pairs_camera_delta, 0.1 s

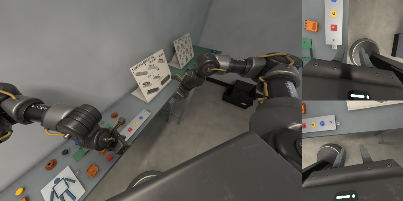R 138 -7 653, -33 49 81, 48 -65 59, 42. L -126 210 513, 28 41 87, 70 53 -48, 42. Base. Camera 631, 0 -67 -74

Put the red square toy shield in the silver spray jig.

R: position x=+1 y=+0 z=+0 rotation rx=+0.1 ry=+0.0 rz=+0.0 | L: position x=+1 y=+0 z=+0 | base forward=+0 left=+0 turn_left=+6.0
